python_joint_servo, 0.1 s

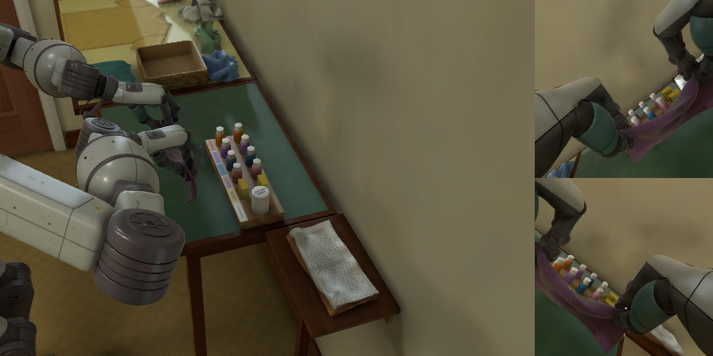R joints 101 45 -110 138 1 -85 97, 583 -59 169, 43 0 -91, 90 15 42, 2, tips 21 41 154, 30 62 155, 6 64 154. L joints 45 48 -51 141 -5 -78 59, 571 116 166, 42 0 -91, -90 14 -42, 2, tips 20 -40 154, 29 -63 155, 5 -63 154. Torso joints 489. Base. Camera 379 -1128 1134, 26 68 -68, 94 -33 3
right.servo_j([1.757, 0.786, -1.925, 2.405, 0.018, -1.491, 1.701])
right.gripper.move(0.002)
right.move_thumb(0.021, 0.041, 0.154)
right.move_index(0.030, 0.062, 0.155)
right.move_middle(0.006, 0.064, 0.154)
left.servo_j([0.786, 0.845, -0.889, 2.454, -0.080, -1.355, 1.034])
left.gripper.move(0.002)
left.move_thumb(0.020, -0.040, 0.154)
left.move_index(0.029, -0.063, 0.155)
left.move_middle(0.005, -0.063, 0.154)
torso.move(0.489)
base.move(0.000, 0.000, 0.000)

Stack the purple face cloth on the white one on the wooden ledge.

right.servo_j([1.811, 0.869, -1.910, 2.411, 0.024, -1.415, 1.673])
right.gripper.move(0.000)
right.move_thumb(0.023, 0.063, 0.147)
right.move_index(0.029, 0.048, 0.150)
right.move_middle(0.006, 0.058, 0.152)
left.servo_j([0.861, 0.753, -0.902, 2.433, -0.096, -1.414, 0.990])
left.gripper.move(0.000)
left.move_thumb(0.023, -0.064, 0.147)
left.move_index(0.029, -0.049, 0.150)
left.move_middle(0.006, -0.059, 0.151)
